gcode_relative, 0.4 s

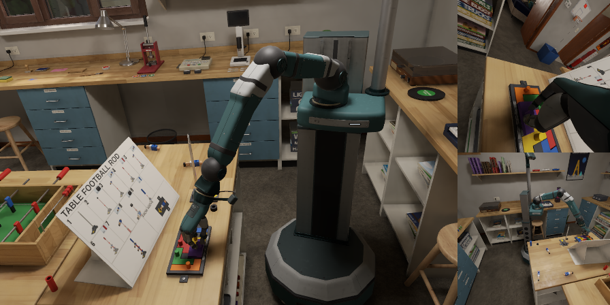R 664 -304 848, -2 4 -100, 87 -50 -4, 2, tips 15 34 124, 16 58 125, 6 44 69. Base. Camera 1312 106 1608, -79 -34 -51, -34 93 -9

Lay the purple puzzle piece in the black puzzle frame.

G91 G1 X2.0 Y0.4 Z-4.6 A0.0 B0.0 C0.0 S0.0
